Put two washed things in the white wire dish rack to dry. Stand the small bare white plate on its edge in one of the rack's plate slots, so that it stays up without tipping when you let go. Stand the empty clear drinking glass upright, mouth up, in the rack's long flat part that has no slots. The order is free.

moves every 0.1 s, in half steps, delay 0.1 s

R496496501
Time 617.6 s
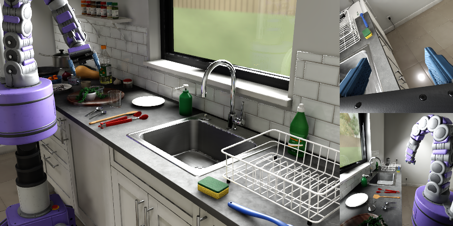C519 R411588640536550421407517468094e362507711

R495496511502498502500
R495496526505492505500
R494494548509488509500
R492494567514484516500e468480548
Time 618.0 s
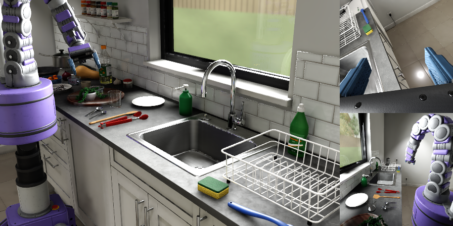C519 R411588644538553424408516465094e360506713

R496494586514480518500e456472529
R498500602514478520500e451468492
R497506608509478521500e459474473
R499512609507480521500
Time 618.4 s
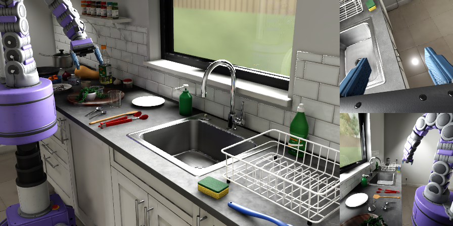C519 R410587667540566436413506451094e349499717

R501516611506482521500
R503520609504482519500
R503524607504480517500
R503526605504480515500
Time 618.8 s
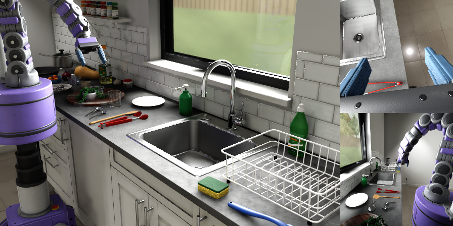C519 R411591688539573443420497441094e349498717

R503528607504478515500e528512522
R503532605504476515500e527512523
R503534603507472511500e524514531
R503536603507470511500
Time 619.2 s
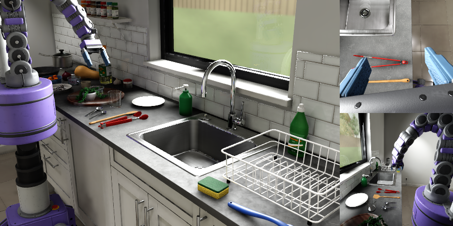C519 R412598711540578452432490427094e355501723

R501536605507466511500
R502538603507466511500
R498536600505466511500
R498536602505464511500
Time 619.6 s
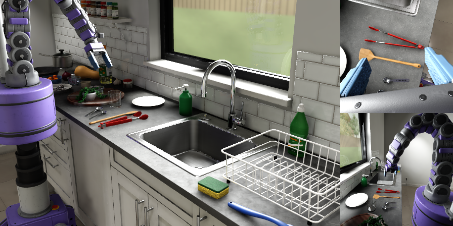C519 R413607734543583465452488413094e360504732

R497536604505464511500e525522541
R496536602503464510500
R494538600503464510500
R490540600505464509500
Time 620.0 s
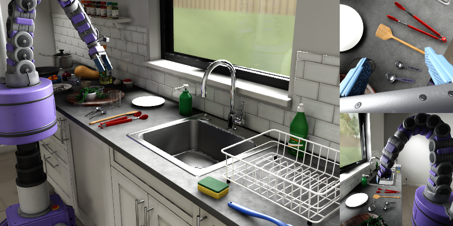C519 R413615757543588478479487403094e365509743

R485546593507464505500
R479552586510464501500
R480544566510470499500e482524562
R481532538510478497500e478520548
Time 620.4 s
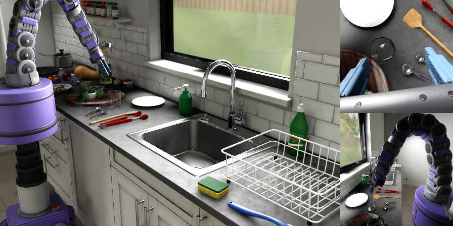C519 R410626777544590494505491401094e366515758

R485524522510484497500e468518548
R485526510508486497500e475520537
R485530508506488499500e507526507
R494544513508488499500e553540478
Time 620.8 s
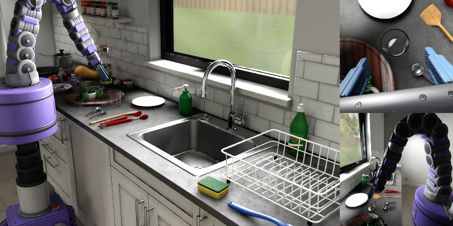C519 R406633783546589504517496401094e360519768

R510558519508488497500e581560468
R518554516506492497500e573560477
R519540506e550546490
R512520499e527526495
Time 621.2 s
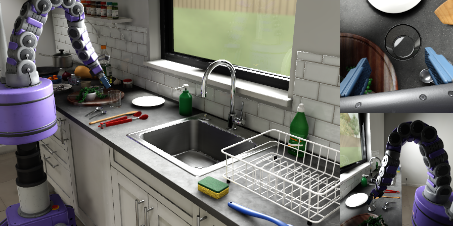C519 R408644787547588511523500403094e374530763

Re510510499
hold
hold
hold
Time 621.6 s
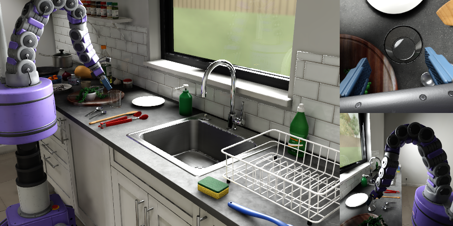C519 R409646787547587511523500403094e377533763

hold
R498496498
R498494498
hold
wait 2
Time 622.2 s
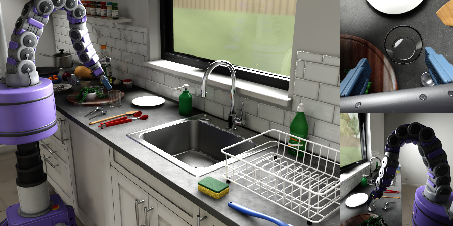C519 R409646787547587511523500403094e377533763

R500498496
R501500492
R503504490
R503504492
R503504492
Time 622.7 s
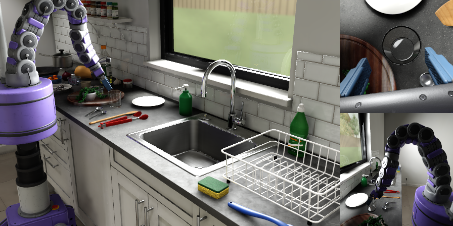C519 R410647785547587511523500403094e378534762

R503504490
R505504491
R505504491
R503504492
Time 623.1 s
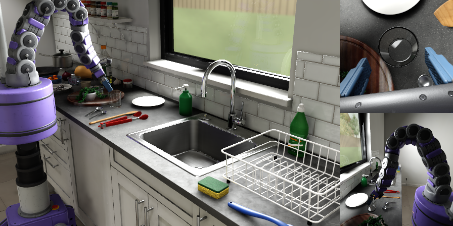C519 R411648784547588511523500403094e380535760

R503504492
R505504495
R504506497
R504506497
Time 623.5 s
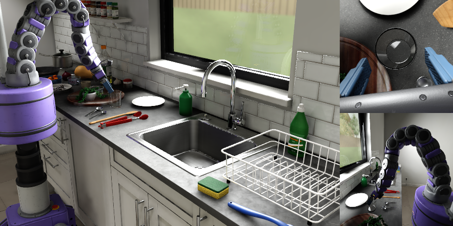C519 R412650783547587511523500403094e381537759

R504506497
R502506498
R502506498
R504506499
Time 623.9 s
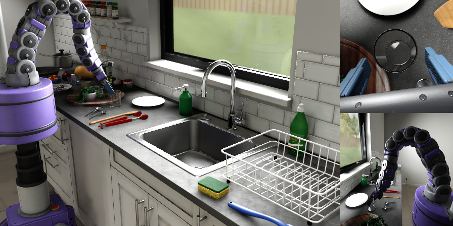C519 R413652783547588512523500403094e383539759

R504508499
R502506498
hold
hold
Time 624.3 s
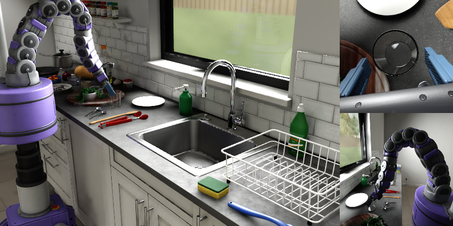C519 R414654784547588511523500403094e385541759

R504506499
R510516499
R514522502
R514522502
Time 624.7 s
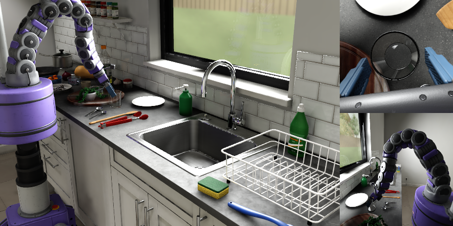C519 R416656784547588511523500403094e386543759

R510522501
R508518499
hold
R502498498
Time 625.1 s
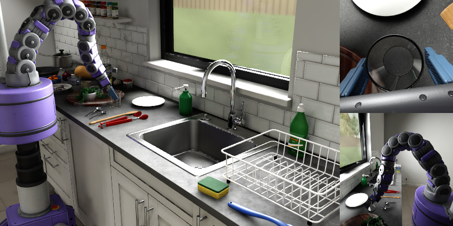C519 R418661784547588511523500403094e389548760

R500496498
R500498498500500500460
R500496498500500500460
R498496498500500500460
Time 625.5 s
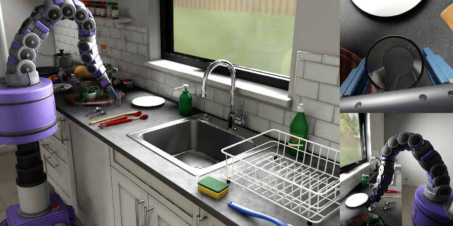C519 R418661784547588511523500403083e390549760

R498496498500500500490
R498496498500500500490
R500496498500500500490
R500486498
R498468498
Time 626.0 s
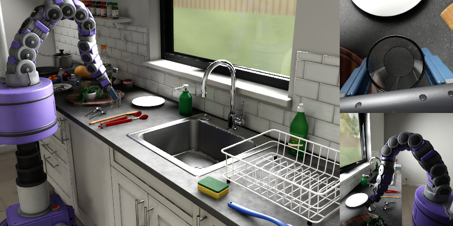C519 R418661784547588511523500403082e390548760

R500446496
R503424492500504500500
R512416483500514500500
R526424471500526500500e447436538
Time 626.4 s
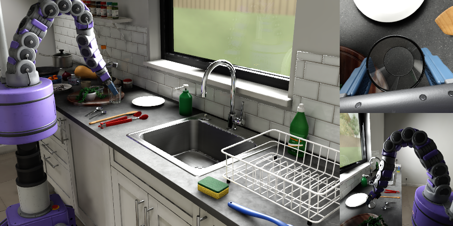C519 R419651784547588511522500402082e384538761

R535436460500534498500e457456535
R536444454500534498500e474466515
R531452441500532498500e501470478
R534456424500532498500e526472437
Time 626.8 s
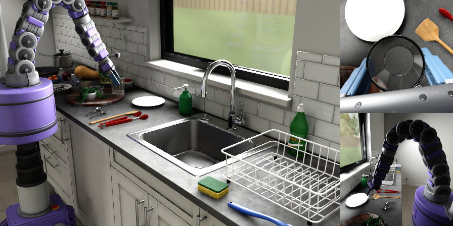C519 R425637776548588500500500400082e375526766

R537458408500532500500e537476412
R540464402500528500500e538484406
R544468405500524500500e533488411
R545474415500518500500e530494423
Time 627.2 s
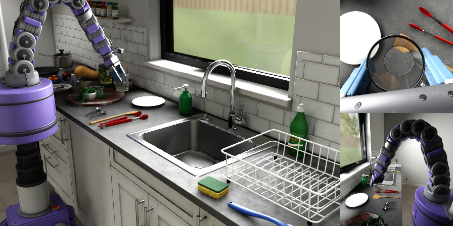C519 R434629758547588489477500403082e381520749

R541480430500514500500e526500435
R531484447500510498500e520502454
R518488466500506498500
R508492485
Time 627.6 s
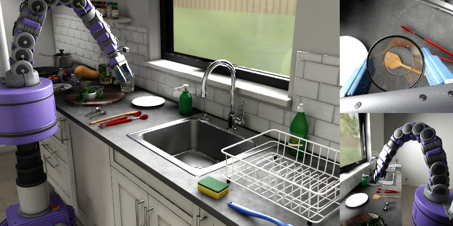C519 R443625743545588484466500406082e386519734

hold
hold
hold
hold
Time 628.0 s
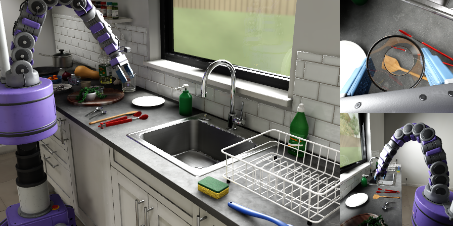C519 R444625741545588484466500406082e387519732

hold
R496494501
R496494503
hold
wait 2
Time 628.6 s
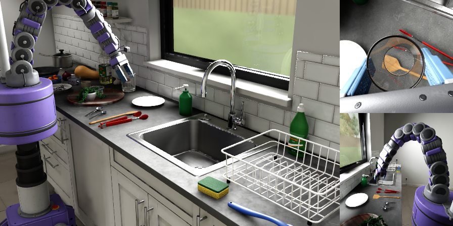C519 R444624741545588484466500406082e387519733

B500498500
B501492500
B502485500
B502478500
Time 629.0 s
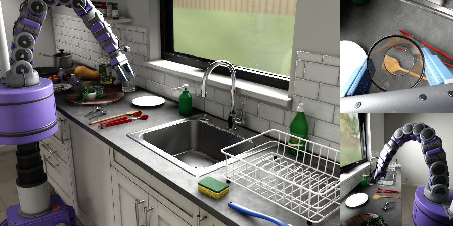C519 R445624740545588483466500406082e388519730

R503498488 B503471500
B504465500
B504459500
B505454500
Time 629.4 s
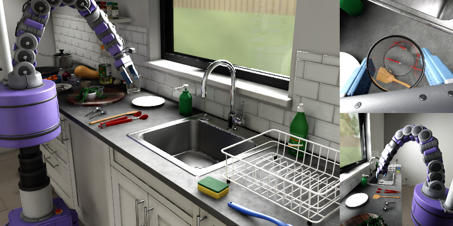C519 R453624729545588484465500406082e395520721

B506449500
B506445500
B506441500
B507437500
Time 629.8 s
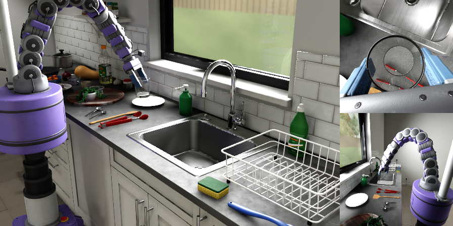C519 R466624709545588484465500406082e407519702

B507433499
B507431499
B507430500
B508429500
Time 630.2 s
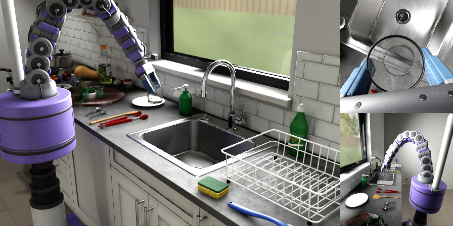C519 R483624685545588484465500406082e424519679

B508429500
B508429500
B507431500
B507432500
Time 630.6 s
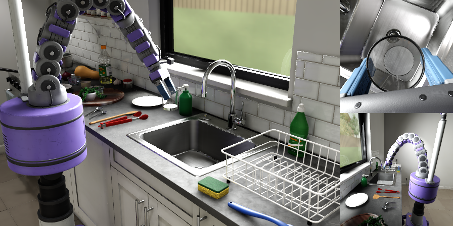C519 R501624659545588484465500406082e442519653

B507435500
B507438500
B506442499
B505446499
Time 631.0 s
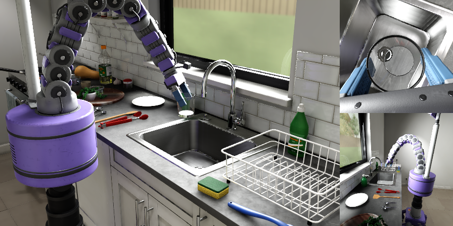C519 R518625635545588484465500406082e459519630

B505451500
B505457500
B504463500
B503469500
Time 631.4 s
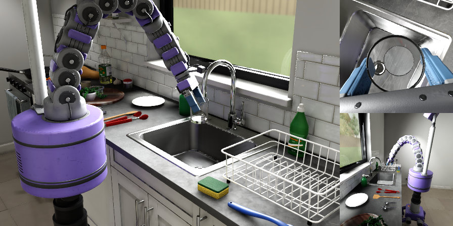C519 R530625617545588484465500406082e471519612

B503474500
B502481500
B501488500
hold
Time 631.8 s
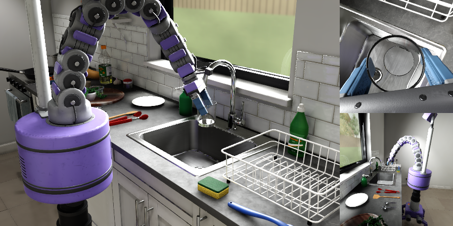C519 R536625609545588484465500406082e478519602

hold
hold
hold
hold
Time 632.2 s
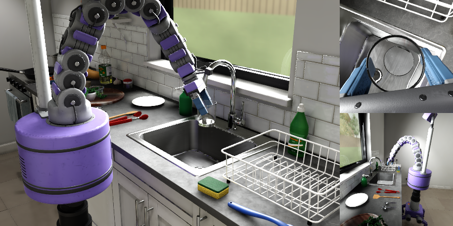C519 R535624610545588483465500406082e478519602

hold
R512494483500502500500
R528488467500504500500
R546484453500506498500
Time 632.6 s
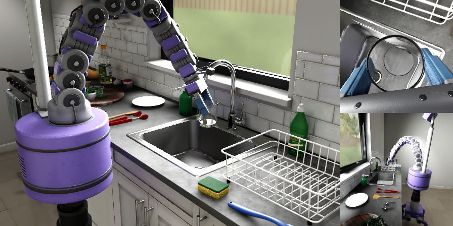C519 R538624607545588483464500407082e479520599

R559482443500506498500
R574480437
R585480434498504498500
R590482438
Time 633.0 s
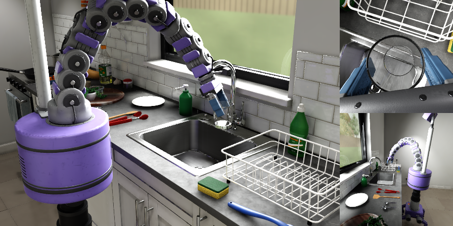C519 R553621594544588482461501408082e485522588

R591486447
R591486451498498498500
R588486452498496498500
R594486457498494498500e561536526
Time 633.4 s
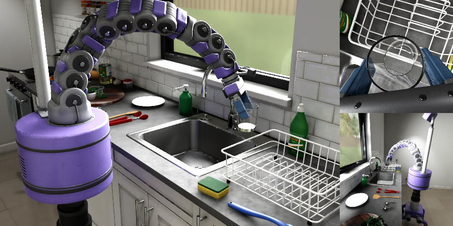C519 R573619582544588482461500408082e494530583

R598488460498492498500e575536527
R601492464499490496500e578546518
R599494468499488496500e578558506
R586498474498486498500e567562492
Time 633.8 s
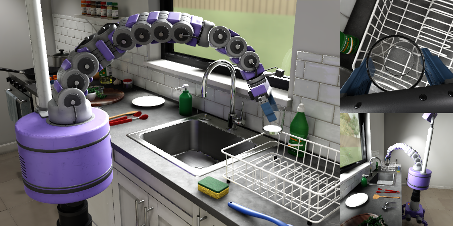C519 R595618572545588484466500406082e509539587

R577504479499488496500e565566480
R554516488500490496500e545560475
R522528499e526542481
R502522502e511524489
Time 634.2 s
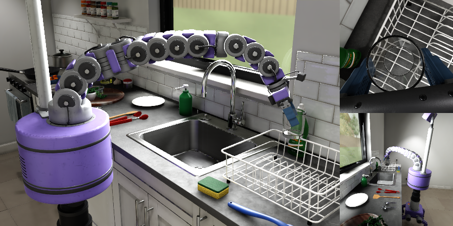C519 R610622567547587487473500404082e521551583

R493508505500500500500e506514497
hold
hold
hold
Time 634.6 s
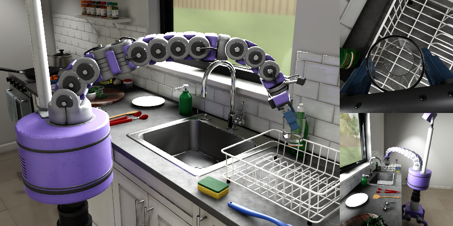C519 R610625568547588487474500404082e522553582

hold
R497508506
R499526512
R498544516
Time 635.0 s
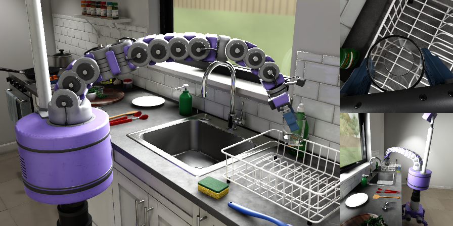C519 R610627568547588487473500404082e522554582

R496556514
R495562507
R498564504
R498564502
